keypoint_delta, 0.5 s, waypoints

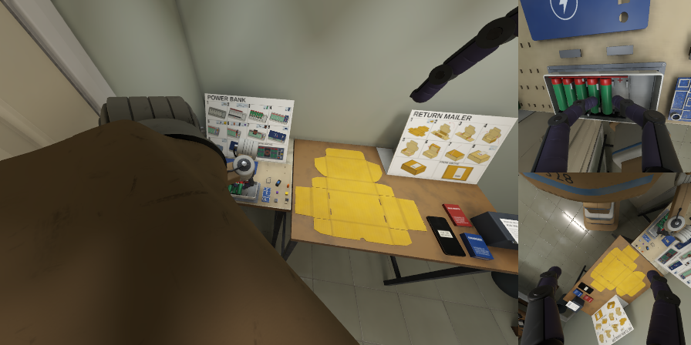R 202 84 105, 0 100 0, -50 0 87, 126, tips 0 -74 146, 0 74 147. L -85 644 418, -20 98 1, 97 19 -16, 20, tips 0 19 146, 0 -18 146. Base. Head 60 52. Camera 684, 0 79 61, 100 0 0

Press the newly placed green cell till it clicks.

R500500500i500500500 L500493501505502498496500500t500500500i500500500 B500500500
